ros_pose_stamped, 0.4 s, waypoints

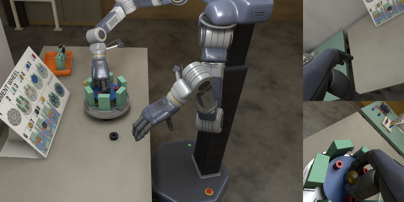R 456 -20 122, -2 0 -100, 2 100 0, 27, tips 15 25 124, 23 67 126, 6 67 125, -10 43 56, -22 42 51. L 341 420 274, 0 0 -100, -100 0 0, 96, tips 15 12 123, 21 -106 124, 4 -106 125, -13 -107 122, -28 -104 102. Base. Camera 527 1099 987, -19 -74 -64, -98 22 4
right_pose: {position: {x: 0.4564, y: -0.0204, z: 0.1225}, orientation: {x: -0.010, y: -1.000, z: 0.001, w: 0.011}}
right_gripper: {position: 0.0272}
right_thumb: {thumb_x: 0.0155, thumb_y: 0.0249, thumb_z: 0.1242}
right_index: {index_x: 0.0234, index_y: 0.0672, index_z: 0.1255}
right_middle: {middle_x: 0.0060, middle_y: 0.0671, middle_z: 0.1247}
right_ring: {ring_x: -0.0103, ring_y: 0.0428, ring_z: 0.0562}
right_little: {little_x: -0.0221, little_y: 0.0416, little_z: 0.0508}
left_pose: {position: {x: 0.3408, y: 0.4199, z: 0.2741}, orientation: {x: 0.707, y: -0.707, z: 0.002, w: 0.000}}
left_gripper: {position: 0.0960}
left_thumb: {thumb_x: 0.0150, thumb_y: 0.0120, thumb_z: 0.1231}
left_index: {index_x: 0.0211, index_y: -0.1057, index_z: 0.1242}
left_middle: {middle_x: 0.0040, middle_y: -0.1062, middle_z: 0.1253}
left_ring: {ring_x: -0.0126, ring_y: -0.1069, ring_z: 0.1215}
left_little: {little_x: -0.0282, little_y: -0.1044, little_z: 0.1022}
base: {forward: 0.0000, left: 0.0000, turn_left: 0.000}

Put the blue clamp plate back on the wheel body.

right_pose: {position: {x: 0.4562, y: -0.0204, z: 0.1049}, orientation: {x: -0.010, y: -1.000, z: 0.001, w: 0.011}}
right_gripper: {position: 0.0120}
right_thumb: {thumb_x: 0.0169, thumb_y: 0.0518, thumb_z: 0.1152}
right_index: {index_x: 0.0210, index_y: 0.0507, index_z: 0.1204}
right_middle: {middle_x: 0.0052, middle_y: 0.0544, middle_z: 0.1197}
right_ring: {ring_x: -0.0107, ring_y: 0.0423, ring_z: 0.0560}
right_little: {little_x: -0.0217, little_y: 0.0416, little_z: 0.0507}
left_pose: {position: {x: 0.3409, y: 0.4199, z: 0.2741}, orientation: {x: 0.707, y: -0.707, z: -0.001, w: 0.000}}
base: {forward: 0.0003, left: -0.0002, turn_left: 0.000}
